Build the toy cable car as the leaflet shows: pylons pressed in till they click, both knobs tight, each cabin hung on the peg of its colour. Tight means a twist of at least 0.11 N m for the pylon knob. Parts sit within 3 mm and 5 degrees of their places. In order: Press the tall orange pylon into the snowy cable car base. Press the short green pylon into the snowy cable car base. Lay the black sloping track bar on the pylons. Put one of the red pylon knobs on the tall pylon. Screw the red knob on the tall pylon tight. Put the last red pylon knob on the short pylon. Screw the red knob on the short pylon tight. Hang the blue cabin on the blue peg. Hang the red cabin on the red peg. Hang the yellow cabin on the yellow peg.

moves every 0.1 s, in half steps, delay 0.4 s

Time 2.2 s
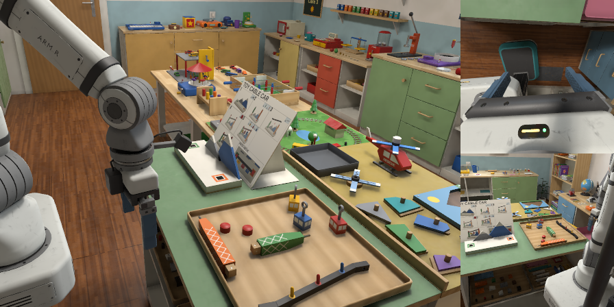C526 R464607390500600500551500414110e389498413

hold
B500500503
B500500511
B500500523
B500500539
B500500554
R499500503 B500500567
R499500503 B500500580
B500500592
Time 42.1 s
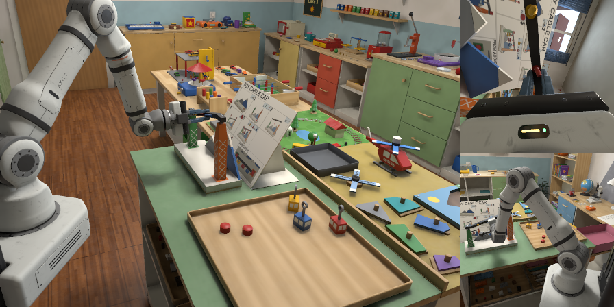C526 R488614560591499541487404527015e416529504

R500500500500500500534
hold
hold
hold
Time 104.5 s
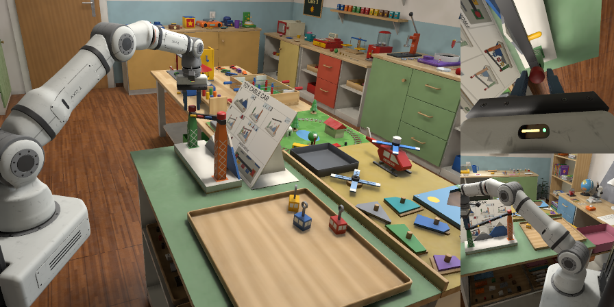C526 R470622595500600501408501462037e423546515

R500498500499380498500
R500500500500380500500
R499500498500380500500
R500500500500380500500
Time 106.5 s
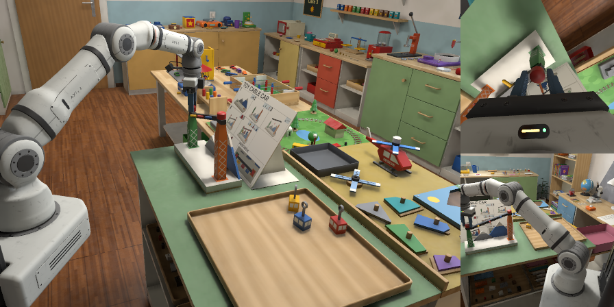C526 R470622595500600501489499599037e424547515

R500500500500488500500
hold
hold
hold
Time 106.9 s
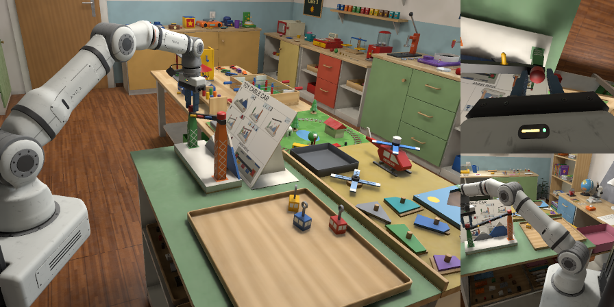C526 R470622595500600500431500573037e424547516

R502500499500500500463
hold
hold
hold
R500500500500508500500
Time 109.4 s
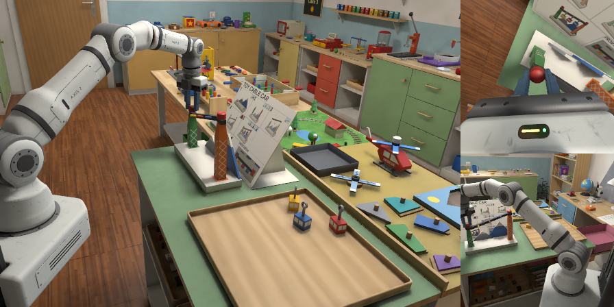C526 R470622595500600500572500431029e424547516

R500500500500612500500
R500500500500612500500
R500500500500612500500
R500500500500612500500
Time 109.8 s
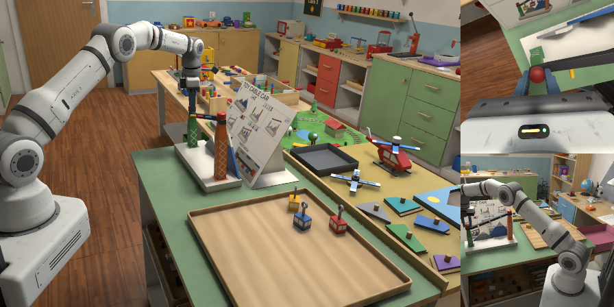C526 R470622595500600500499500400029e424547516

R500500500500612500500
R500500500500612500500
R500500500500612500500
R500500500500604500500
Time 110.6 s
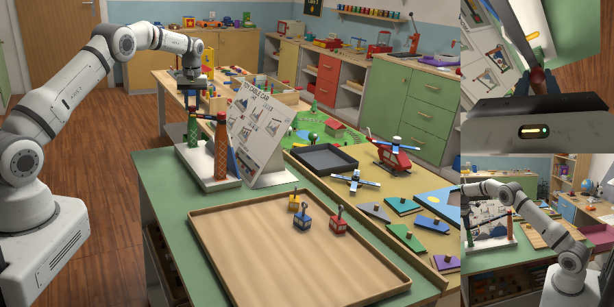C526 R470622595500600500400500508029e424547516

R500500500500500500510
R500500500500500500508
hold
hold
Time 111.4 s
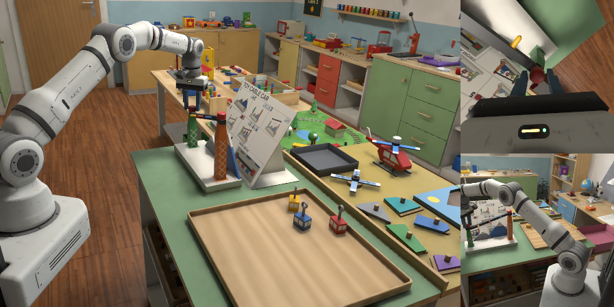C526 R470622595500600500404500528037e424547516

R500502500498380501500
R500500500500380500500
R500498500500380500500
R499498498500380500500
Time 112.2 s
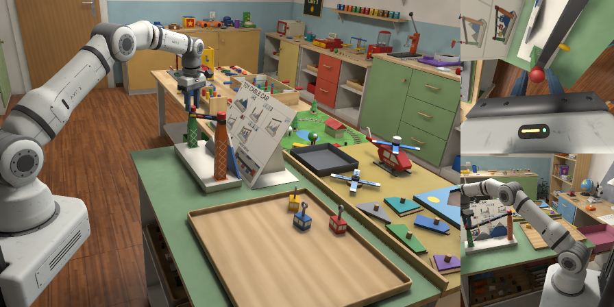C526 R470622595500600500461500408037e424547516

R500500500500380500500
R502498499502380499500
R502500499499380498500
R500500500499378498500
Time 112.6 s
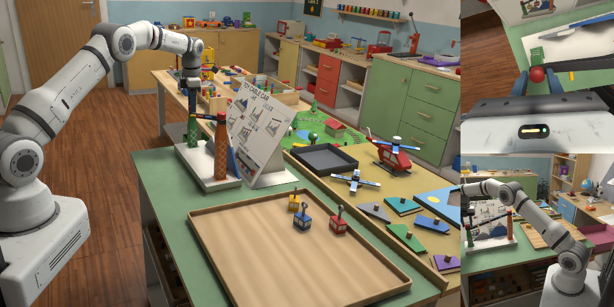C526 R470622595500600500547500412037e424547516

R497500499500378500500
R499498498500380500500
R502498499500380500500
R500500500500380500500
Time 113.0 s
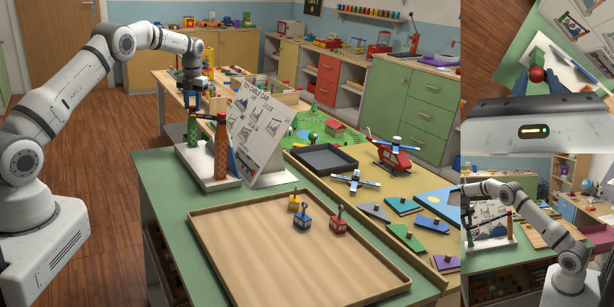C526 R470622595500600500598500480037e424547516

R500500500502380499500
R500498500502378499500
R500498500500378500500
R500500500499380498500
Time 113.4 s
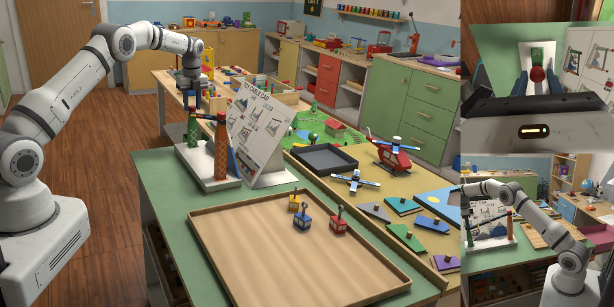C526 R470622595500600500578500563037e424547516

R500500500502380499500
R499498498502380499500
R500500500500388500500
R500500500500428500500
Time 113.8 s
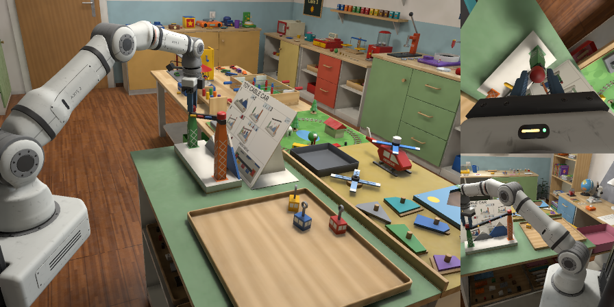C526 R470622595500600500500500600037e424547516

R500500500500472500500
hold
hold
R500500500500502500463
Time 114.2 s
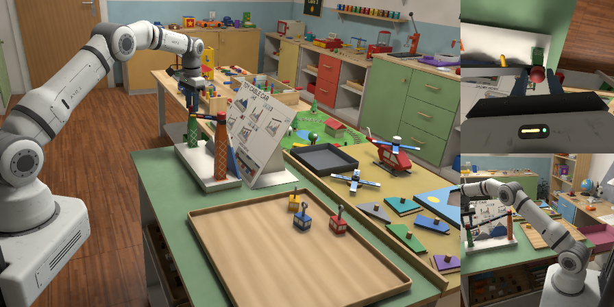C526 R470622595500600500432500573037e424547516

hold
R499500498500500500500
R500500500
hold
hold
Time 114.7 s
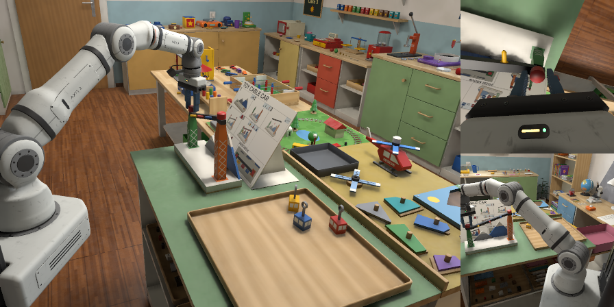C526 R470622595500600500431500572037e424547515

R500500500500508500500
R500500500500546500500
R500500500500586500500
R500500500500608500500
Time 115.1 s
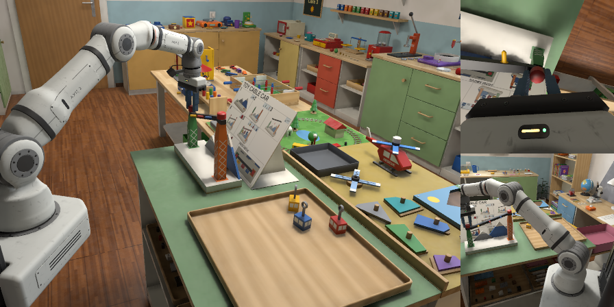C526 R470622595500600500431500572029e424547515

R500500500500612500500
R502500499500612500500
R502500499500612500500
R500500500500612500500
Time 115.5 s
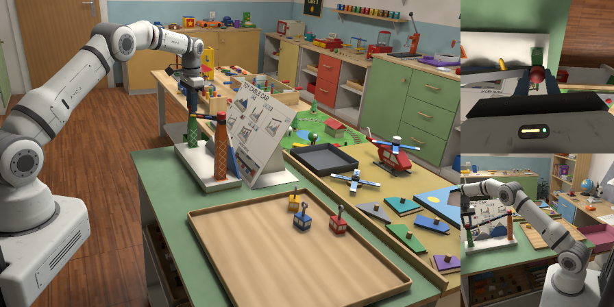C526 R470622595500600500467500594029e424547516

R500500500501612502500
R502500499501612502500
R502500499500612500500
R499500498500612500500
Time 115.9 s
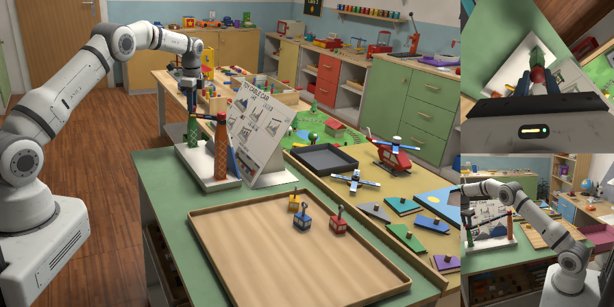C526 R470622595501600500546500589029e424547516

R499500498500612500500
R500500500500612500500
R500500500501612502500
R499500498501612502500
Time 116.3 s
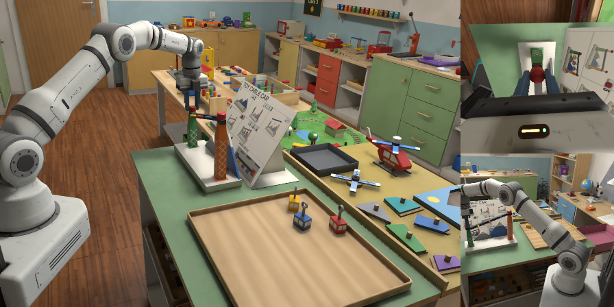C526 R470622595501600500596499526029e424546515

R499500498501612502500
R499500498501612502500
R500500500501612502500
R500500500501612502500
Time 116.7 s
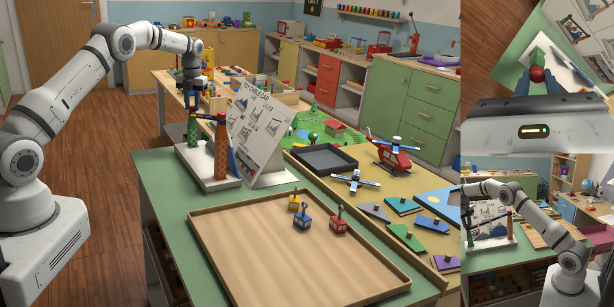C526 R470622595501600500585500447029e423547515

R500500500501612502500
R500500500501612502500
R500500500501614502500
R500500500500614500500
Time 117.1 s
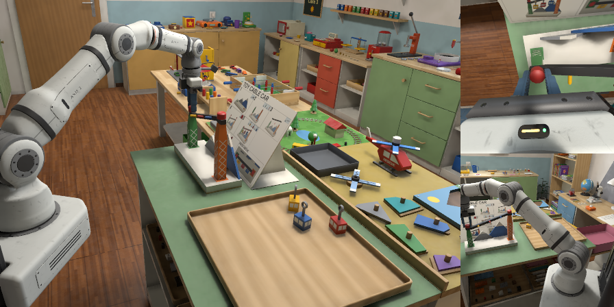C526 R470622595501600500519500402029e424547516

R500500500502612499500
R500500500502612499500
R500500500500612500500
R500500500500612500500
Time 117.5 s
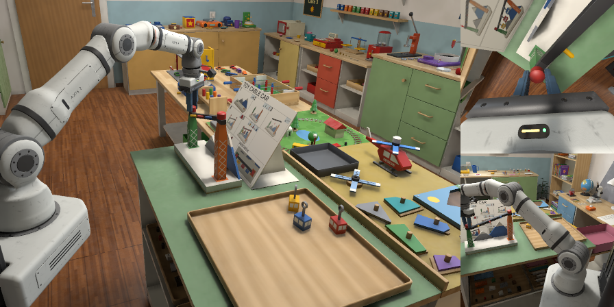C526 R470622595500600500440500420029e424547516

R500500500500604500500
R500500500500566500500
R500500500500526500500
hold
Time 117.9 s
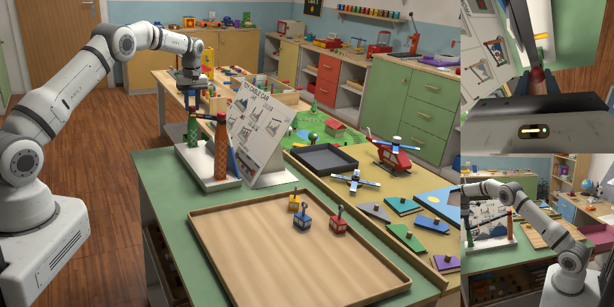C526 R470622595500600500401500489029e424547516

hold
R500500500500498500510
R500500500500498500508
hold
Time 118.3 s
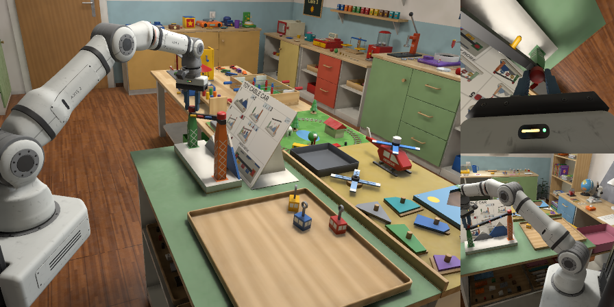C526 R470622595500600500404500529029e424547516

hold
R500498500500492500500
R500498500502452499500
R499500498502408499500
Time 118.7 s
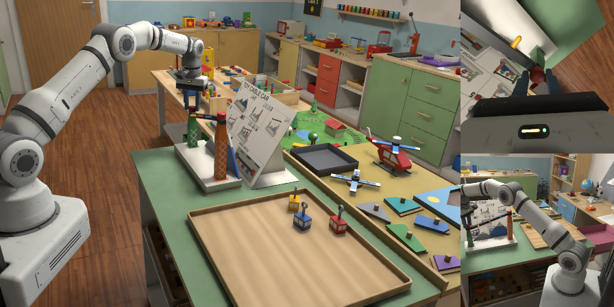C526 R470622595500600500404500528038e424547516

R501500497500386500500
R502500499500382500500
R500500500500382500500
R499498498499382498500
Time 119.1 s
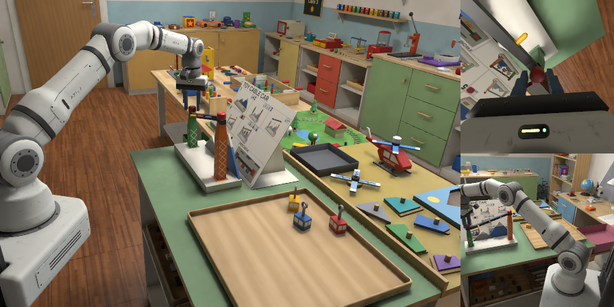C526 R470622595501600501400501494037e423546515

R499500498499380498500
R500500500500380500500
R500500500500382500500
R500500500500382500500
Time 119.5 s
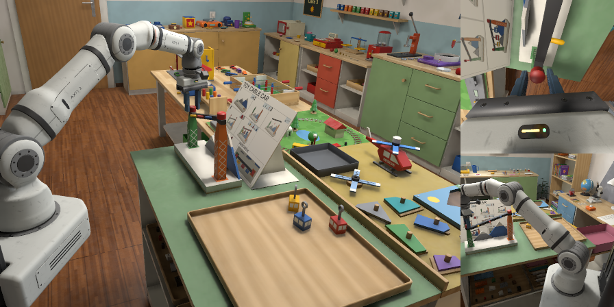C526 R470622595501600500440501420037e424547515

R500500500500382500500
R500500500500388500500
R500498500500430500500
R499498498500474500500
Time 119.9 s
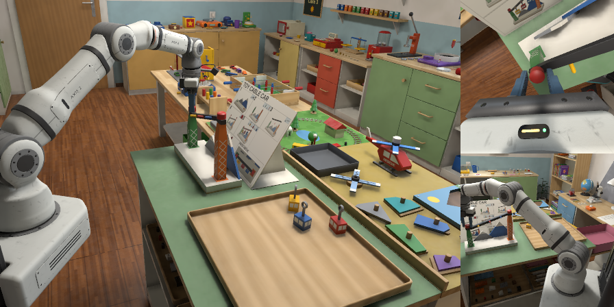C526 R470622595500600500522500403037e424547515

hold
hold
R500500500500500500463
hold
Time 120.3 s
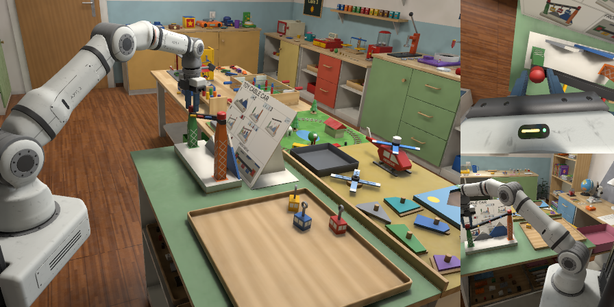C526 R470622595500600500569500427037e424547515

hold
hold
hold
hold
R502498499500506500500
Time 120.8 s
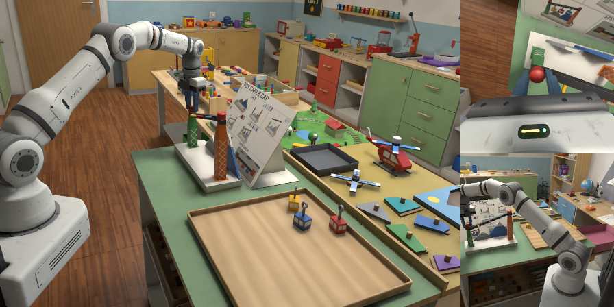C526 R470622595500600500569500428029e424547515

R502500499500540500500
R500500500500576500500
R500500500500592500500
R502500499500594500500
R502500499500596500500
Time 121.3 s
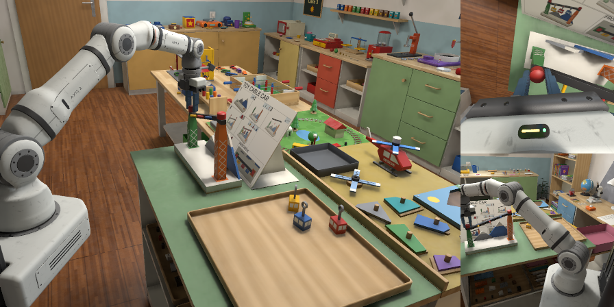C526 R470622595500600500565500424029e424547515

R502500499500596500500
R502500499500596500500
R502500499500596500500
R502500499500596500500
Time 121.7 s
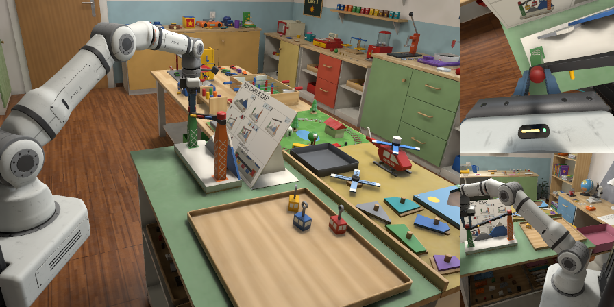C526 R470622595500600501505501400029e424547515

R502500499501596502500
R501500497501596502500
R501500497500592500500
R501500497498578501500
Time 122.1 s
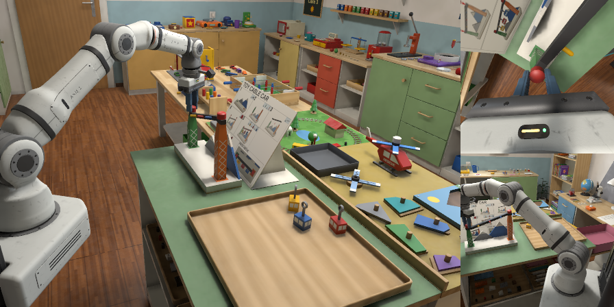C526 R470622595501600500439501421029e424547516

R501500497498560501500
R501500497498542501500
R499500498500530500500
R499500498500516500500
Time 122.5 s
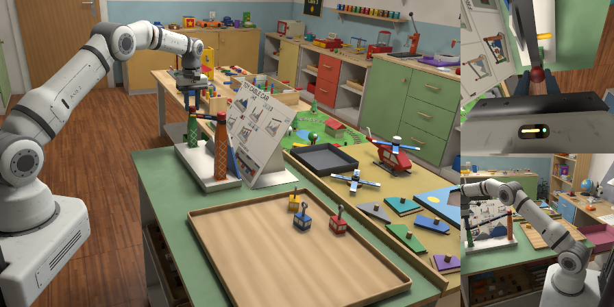C526 R470622595501600501403501477029e424547515

hold
hold
R501500497500502500529
hold
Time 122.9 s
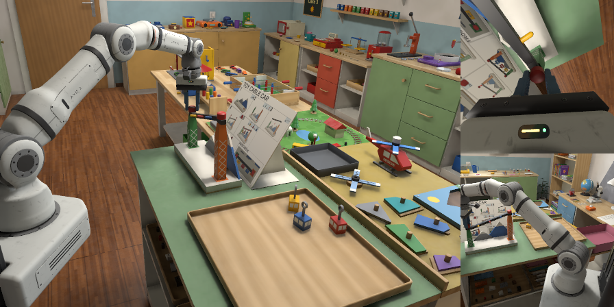C526 R470622595501600500400501505029e423547515

hold
R500498500
hold
hold
R500496500
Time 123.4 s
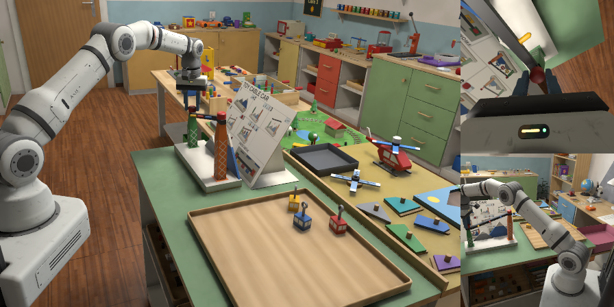C526 R470622594501600500400501506041e424546515

R499480498
R498460494500498500500
R493450471499488498500
R485454442497476495500
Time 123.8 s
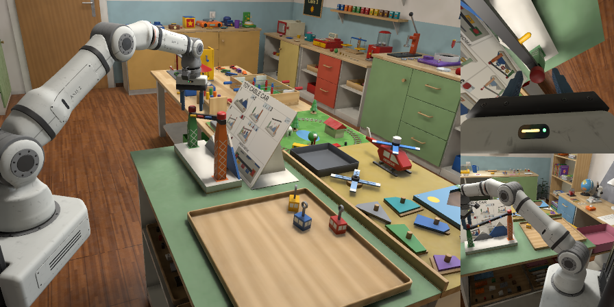C526 R470622595501600500400501506058e423547515

R481468419496470493500
R484482405494466492500
R487492392493462490500
R493494384493460490500
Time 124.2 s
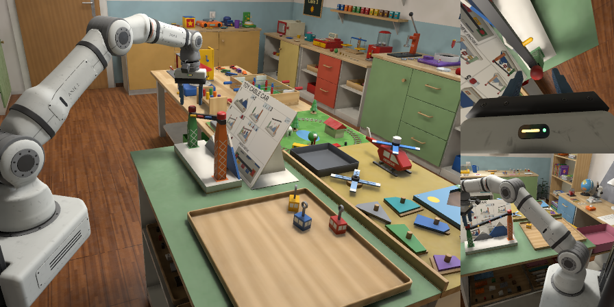C526 R469613589502600499400502498058e421538510

R499498377493458490500
R508502373493456490500
R517504372493456490500
R523506373493456490500
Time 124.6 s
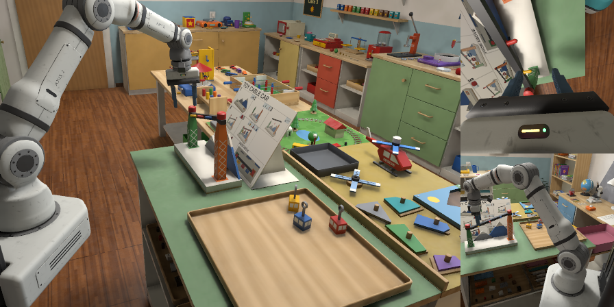C526 R466611567510599497405508471058e414520494

R532510377492456488500
R542512380492456488500
R551514383492456488500
R559516387492454488500
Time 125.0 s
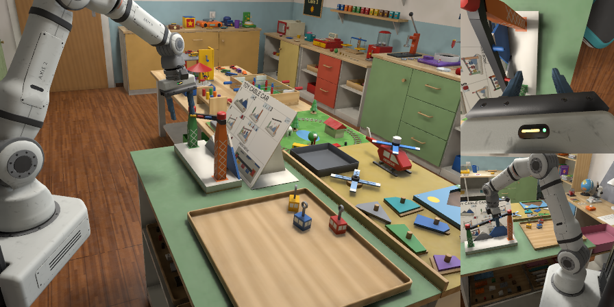C526 R468612540518598498420513441058e408509477

R566520395492454488500
R574524399492456488500
R583528405494456487500
R587530412494456487500
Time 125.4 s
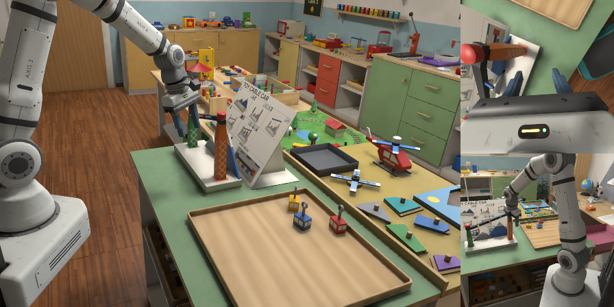C526 R478615515527596500446515418058e406504464

R593532420492456488500
R596536428493458490500
R597540439493460490500
R598540448495462489500
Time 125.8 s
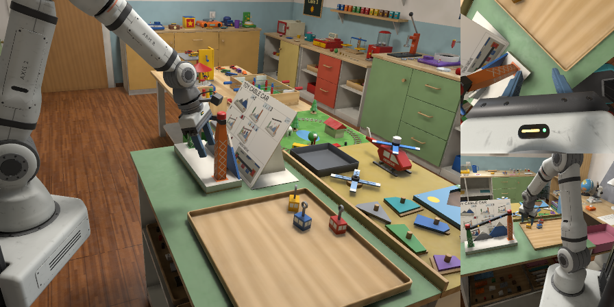C526 R494621494534594506477515404058e412505458

R598542455495464489500
R600546461496464491500
R605552470496464491500
R610556476495462489500
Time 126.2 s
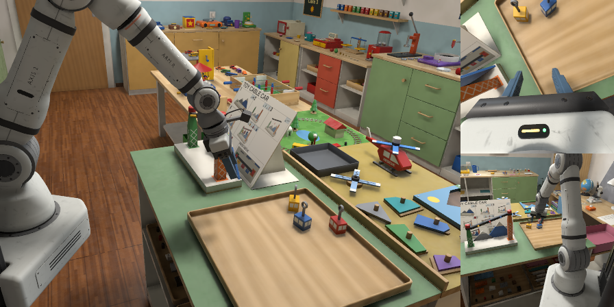C526 R514629480537592513508511401058e427510454

R610562483495462489500
R605566491495464489500
R589562500496470491500
R568554507498476494500
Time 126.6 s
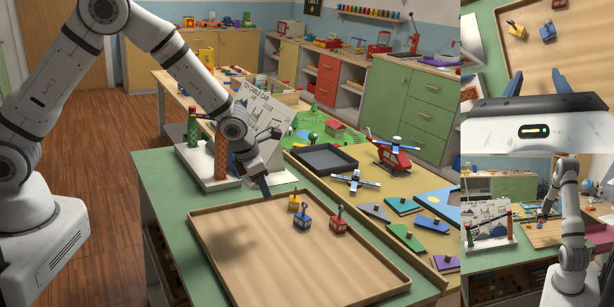C526 R535639473539590520534506406058e445522451

R544540511499486496500
R524528510
R510514508
hold
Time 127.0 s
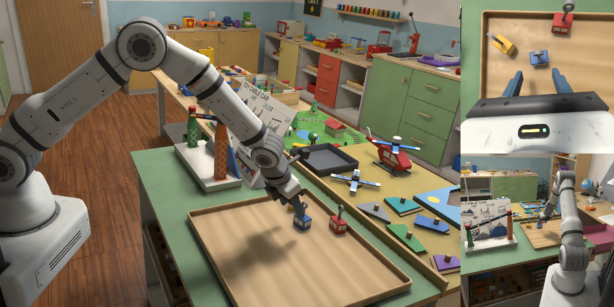C526 R554652471538589526555500416058e461539450

hold
hold
R507512507500502500500
R513524513
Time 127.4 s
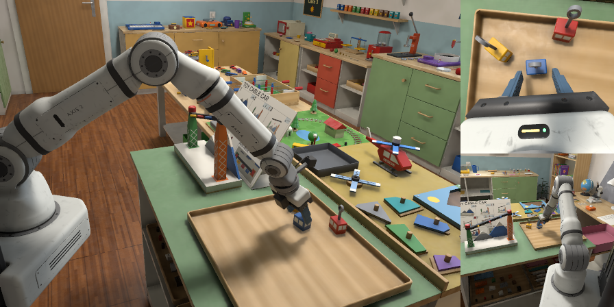C526 R557656472539588526557500417058e464543450

R516534513
R515530512
R510524508
R507514507
R502506503
